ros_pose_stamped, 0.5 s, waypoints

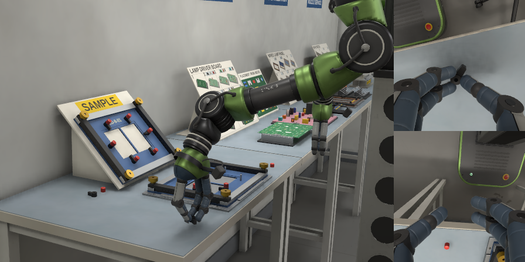R 122 -227 82, 0 0 -100, -17 98 0, 30, tips 0 -24 146, 12 23 147, -12 23 147. L 271 314 27, 0 0 -100, 31 95 0, 4, tips 0 10 145, 12 -13 147, -12 -11 146. Base. Camera -228 1308 468, 43 -88 -22, -89 -45 3
right_pose: {position: {x: 0.1219, y: -0.2270, z: 0.0816}, orientation: {x: 0.087, y: -0.996, z: 0.000, w: 0.001}}
right_gripper: {position: 0.0299}
right_thumb: {thumb_x: 0.0000, thumb_y: -0.0240, thumb_z: 0.1456}
right_index: {index_x: 0.0115, index_y: 0.0232, index_z: 0.1469}
right_middle: {middle_x: -0.0115, middle_y: 0.0227, middle_z: 0.1467}
left_pose: {position: {x: 0.2711, y: 0.3143, z: 0.0267}, orientation: {x: -0.158, y: -0.987, z: 0.000, w: 0.001}}
left_gripper: {position: 0.0043}
left_thumb: {thumb_x: 0.0000, thumb_y: 0.0096, thumb_z: 0.1453}
left_index: {index_x: 0.0115, index_y: -0.0128, index_z: 0.1467}
left_middle: {middle_x: -0.0115, middle_y: -0.0107, middle_z: 0.1464}
base: {forward: 0.0000, left: 0.0000, turn_left: 0.000}

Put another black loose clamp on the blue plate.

right_pose: {position: {x: 0.1218, y: -0.2269, z: 0.0817}, orientation: {x: 0.087, y: -0.996, z: 0.000, w: 0.001}}
right_gripper: {position: 0.0297}
right_thumb: {thumb_x: 0.0000, thumb_y: -0.0241, thumb_z: 0.1456}
right_index: {index_x: 0.0115, index_y: 0.0233, index_z: 0.1468}
right_middle: {middle_x: -0.0115, middle_y: 0.0228, middle_z: 0.1467}
left_pose: {position: {x: 0.2886, y: 0.2379, z: 0.0850}, orientation: {x: -0.231, y: -0.973, z: 0.001, w: 0.000}}
left_gripper: {position: 0.0000}
left_thumb: {thumb_x: 0.0000, thumb_y: 0.0061, thumb_z: 0.1440}
left_index: {index_x: 0.0115, index_y: -0.0084, index_z: 0.1454}
left_middle: {middle_x: -0.0115, middle_y: -0.0066, middle_z: 0.1454}
base: {forward: 0.0000, left: 0.0001, turn_left: 0.000}
